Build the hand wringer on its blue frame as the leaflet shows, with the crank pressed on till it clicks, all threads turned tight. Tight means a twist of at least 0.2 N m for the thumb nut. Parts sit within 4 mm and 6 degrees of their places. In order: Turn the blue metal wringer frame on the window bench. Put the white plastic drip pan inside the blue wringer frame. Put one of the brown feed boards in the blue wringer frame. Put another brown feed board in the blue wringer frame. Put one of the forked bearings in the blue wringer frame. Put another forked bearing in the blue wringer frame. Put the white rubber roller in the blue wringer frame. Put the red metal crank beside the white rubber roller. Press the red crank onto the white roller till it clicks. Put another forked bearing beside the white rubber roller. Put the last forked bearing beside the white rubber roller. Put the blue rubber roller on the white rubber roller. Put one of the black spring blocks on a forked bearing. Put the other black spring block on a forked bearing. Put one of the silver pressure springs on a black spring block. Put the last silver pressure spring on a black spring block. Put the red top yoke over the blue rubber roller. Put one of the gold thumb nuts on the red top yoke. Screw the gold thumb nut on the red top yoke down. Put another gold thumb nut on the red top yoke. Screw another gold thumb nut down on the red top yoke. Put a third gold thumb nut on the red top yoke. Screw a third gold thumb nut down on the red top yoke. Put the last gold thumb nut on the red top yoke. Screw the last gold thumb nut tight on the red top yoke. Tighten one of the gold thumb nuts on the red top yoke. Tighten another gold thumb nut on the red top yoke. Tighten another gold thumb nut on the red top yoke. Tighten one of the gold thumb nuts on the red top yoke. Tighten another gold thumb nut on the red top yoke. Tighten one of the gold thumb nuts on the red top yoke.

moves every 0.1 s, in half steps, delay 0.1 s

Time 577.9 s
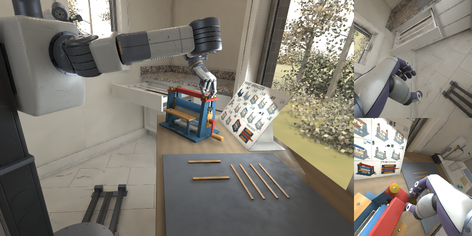C521 R539551468500600500572500431013t518533623i523558624m506565625r490543556l478541551e521491404 L359510546499600500472500404042t515482625i521425625m504424625r488424622l473422609e282503505

R496502493500522500500
hold
R496502493498504501500
Rt498528489i499494498m499479490
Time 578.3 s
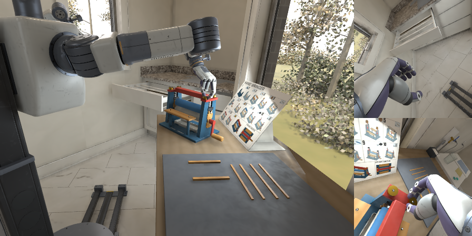C521 R539551468501600501565500424014t516532623i523557624m506565625r490543556l478541551e521491405 L359510546499600500472500404042t515482625i521425625m504424625r488424622l473422609e282503505

hold
R495502494498498501500
R495502494498486501500
R495502494498470501500e502492477
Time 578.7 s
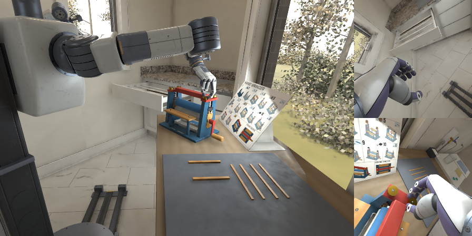C521 R539550468500600500567500426014t516532624i523557624m507565625r490543556l478541551e521491405 L359510546499600500472500404042t515482625i521425625m504424625r488424622l473422609e282503505

R495502494500460500500
R495502494500458500500t496527489i499495498
R495502494498472501500
Rt494524490i499496499
